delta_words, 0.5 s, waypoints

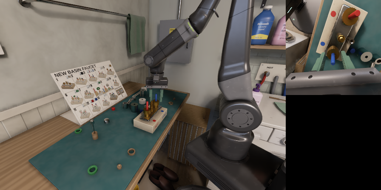R 71 324 641, 0 100 0, -100 0 5, 43. Base. Camera 441, 0 42 91, 100 0 0

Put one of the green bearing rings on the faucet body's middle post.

R left 30 up 56 near 12 ccw 1
